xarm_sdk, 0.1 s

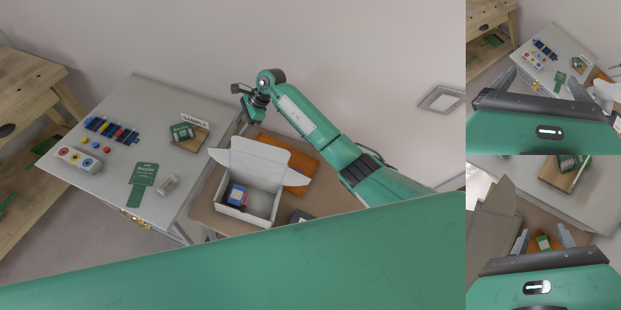R 633 -142 206, -2 45 -89, 100 4 0, 59. L 416 480 506, 76 -11 -64, -7 -99 9, 110. Base. Head -11 57. Camera 123 -12 837, 53 -11 -84, -20 -98 0
right.set_servo_cartesian([633.4, -142.4, 205.6, 179.9, -26.6, 92.2])
right.set_gripper_position(458)
left.set_servo_cartesian([416.3, 479.7, 506.2, 171.6, -49.4, 2.4])
left.set_gripper_position(850)
base.move(0.0, 0.0, 0.0)
head.move(-11.5, 57.4)

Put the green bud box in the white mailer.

right.set_servo_cartesian([632.2, -178.3, 165.6, 180.6, -28.4, 95.3])
left.set_servo_cartesian([416.5, 479.8, 506.0, 171.7, -49.5, 2.4])
head.move(-11.4, 57.3)
